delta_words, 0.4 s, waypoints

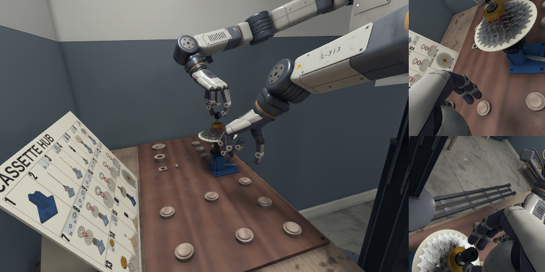R 34 166 679, 1 100 -2, 78 -2 -62, 25, tips 15 27 125, 24 67 126, 6 67 125, -10 40 66, -21 39 60. L 90 247 508, 0 100 0, 85 0 -53, 61, tips 15 -8 124, 24 -85 125, 6 -85 125, -10 -40 66, -21 -39 60. Base. Camera 1210, -2 34 94, 100 5 0

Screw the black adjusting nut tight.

R away 1 ccw 1 close 1t500499500i500500500m500500500r500500498l500500500 L right 0 close 1t500501500i500500500m500500500r500500499l499500499 B500500500
